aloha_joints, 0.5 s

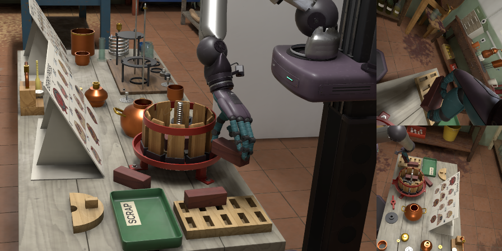R joints 25 56 51 121 -10 20 -108, 354 212 155, 22 9 -97, -55 83 -5, 55, tips 15 0 124, 19 32 78, 3 109 126, -13 114 119, -29 107 101. Torso joints 772. Base. Camera 832 1543 799, -25 -89 -39, -97 24 6
[0.436, 0.974, 0.885, 2.111, -0.178, 0.349, -1.882, 0.57, 0.015, 0.000, 0.124, 0.019, 0.032, 0.078, 0.003, 0.109, 0.126, -0.013, 0.114, 0.119, -0.029, 0.107, 0.101, 0.772, 0.000, 0.000, 0.000]

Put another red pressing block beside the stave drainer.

[0.047, 1.161, 0.661, 2.129, -0.024, -0.286, -1.640, 0.42, 0.014, 0.026, 0.123, 0.019, 0.032, 0.079, 0.004, 0.085, 0.127, -0.013, 0.114, 0.119, -0.030, 0.108, 0.100, 0.772, 0.000, 0.000, 0.000]
